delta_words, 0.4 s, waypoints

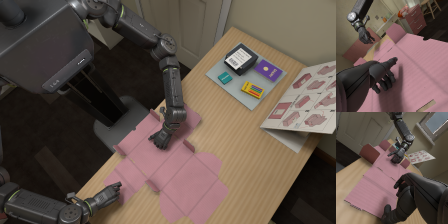R -300 834 -36, 8 99 7, 79 -11 61, 28, tips 13 11 90, 13 68 91, 5 37 62, -8 34 55, -18 33 50. L -104 884 186, -2 100 -4, 66 5 75, 0, tips 56 -75 72, 19 -47 96, 4 -42 96, -10 -44 96, -25 -44 85. Base. Camera 1669, -8 93 35, 100 8 0

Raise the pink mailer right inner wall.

R left 10 down 56 near 3 tipleft 1t500500500i500500501m500500500r500500500l500500500 L down 11 away 2 tipaway 1 open 1t500500500i500497502m500491508r500497502l499500500 B500500499
